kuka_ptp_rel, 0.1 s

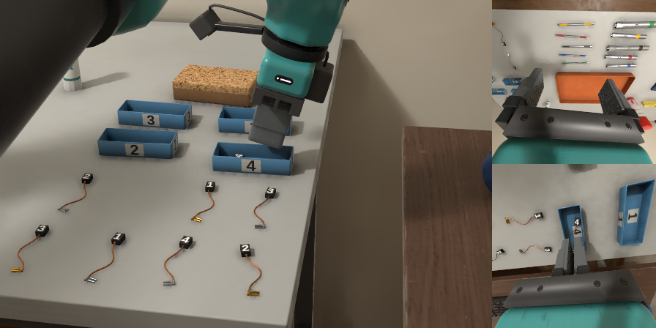R joints -3 63 58 -6 63 86, 793 -193 48, -5 26 -97, 98 19 0, 6. L joints -12 20 113 -25 54 28, 539 241 245, 0 0 -100, 0 100 0, 94. Camera 75 -432 432, 82 30 -49, 34 -94 -2

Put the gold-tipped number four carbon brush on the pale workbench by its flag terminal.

R: PTP_REL {A1 0.06, A2 0.11, A3 0.03, A4 -0.01, A5 -0.14, A6 -0.05}
R: GRIP(8.0)
